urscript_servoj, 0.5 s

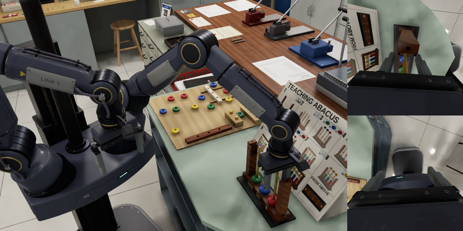R joints -56 22 -10 107 -11 67 52, 309 16 1039, 0 0 -100, 0 -100 0, 110. L joints 8 47 -18 71 -7 57 -36, 557 384 863, -1 0 -100, -35 -94 0, 52. Torso joints 504. Base. Camera 927 -244 1613, -67 48 -57, 63 77 -9
servoj([-0.9767, 0.3805, -0.1695, 1.8629, -0.1918, 1.1677, 0.9100]) # right
rq_move(0) # right
servoj([0.1377, 0.8228, -0.3092, 1.2400, -0.1274, 0.9904, -0.6363]) # left
rq_move(136) # left
set_torso([0.504])
set_base([0.000, 0.000, 0.0000])

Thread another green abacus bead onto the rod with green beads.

servoj([0.0855, 0.6593, -0.3270, 1.1828, -0.1377, 1.2099, -0.5982]) # left
set_base([0.000, 0.000, -0.0002])
